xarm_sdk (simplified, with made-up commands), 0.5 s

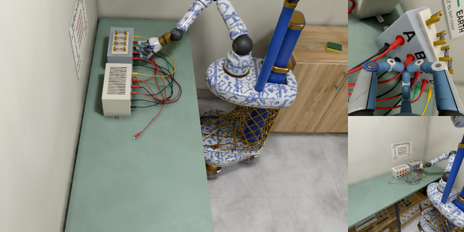R 638 -38 95, 85 11 -52, 37 -83 42, 6, tips 0 -13 131, 9 5 130, -9 6 131. Base. Camera 420 1542 1397, -1 -65 -76, -100 -7 7
arm.set_servo_cartesian([638.4, -38.0, 95.1, 141.0, -47.9, 54.8])
arm.set_gripper_position(37)
arm.move_thumb(0.0, -12.6, 131.4)
arm.move_index(8.6, 4.7, 130.1)
arm.move_middle(-9.2, 5.7, 131.1)
base.move(0.0, 0.0, 0.0)

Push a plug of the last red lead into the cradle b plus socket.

arm.set_servo_cartesian([637.9, -38.0, 93.6, 141.0, -47.7, 54.8])
arm.set_gripper_position(136)
arm.move_thumb(0.0, -18.8, 132.6)
arm.move_index(15.9, 9.6, 132.4)
arm.move_middle(-17.4, 10.1, 132.4)
base.move(-0.2, 0.0, 0.0)
